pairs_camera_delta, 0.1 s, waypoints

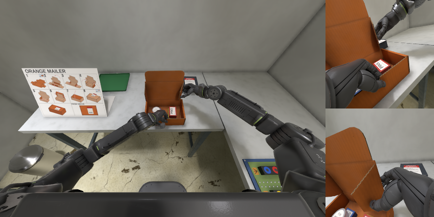R 109 -93 651, -81 37 46, -2 -79 62, 40, tips 11 11 105, 18 64 105, 3 63 105, -10 64 102, -23 64 91. L 22 71 635, 43 53 73, -23 84 -49, 0, tips 14 -36 104, 17 -46 105, 4 -43 105, -10 -39 102, -23 -40 92. Base. Head 0 52. Camera 1449, 0 -62 -78

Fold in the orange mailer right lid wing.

R: position x=-24 y=-4 z=+1 rotation rx=+0.0 ry=+0.2 rz=+0.1 grip=-9 thumb thumb_x=+2 thumb_y=+5 thumb_z=+0 index index_x=+0 index_y=-5 index_z=+0 middle middle_x=+0 middle_y=-5 middle_z=+0 ring ring_x=+0 ring_y=-5 ring_z=+0 little little_x=+0 little_y=-6 little_z=+0 | L: position x=+0 y=+1 z=+1 rotation rx=-0.5 ry=+0.4 rz=-0.6 thumb thumb_x=+1 thumb_y=-33 thumb_z=-20 index index_x=-1 index_y=+21 index_z=-11 middle middle_x=+0 middle_y=+11 middle_z=-7 ring ring_x=+1 ring_y=+4 ring_z=-1 little little_x=+0 little_y=-1 little_z=+0 | base forward=+0 left=+0 turn_left=+0.0 | head pan=+0.6 tilt=-0.4
